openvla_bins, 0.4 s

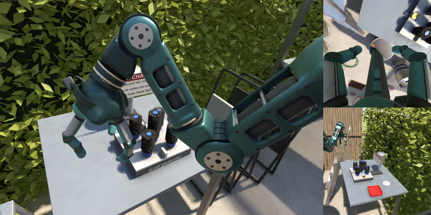R -122 83 426, -10 81 57, 88 -19 43, 82, tips 0 -50 152, 43 25 153, -43 25 153. Base. Camera 624, 10 -82 -57

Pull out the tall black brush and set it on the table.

128 128 129 128 128 128 143 128 128 128 128 128 128 128 128 128 175 123 87
